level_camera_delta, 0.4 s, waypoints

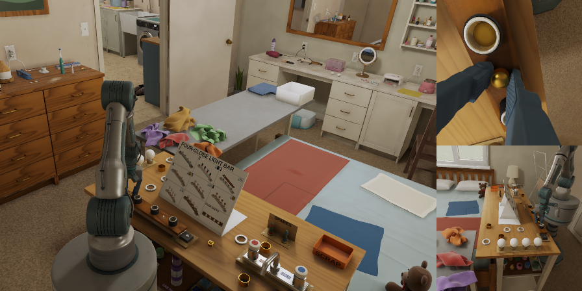R -356 1004 1360, -9 100 -3, -94 -10 -33, 24. Base. Camera 1863, 3 46 89, 100 -7 0

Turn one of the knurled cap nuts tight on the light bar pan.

R502500512500608501491 B500500500
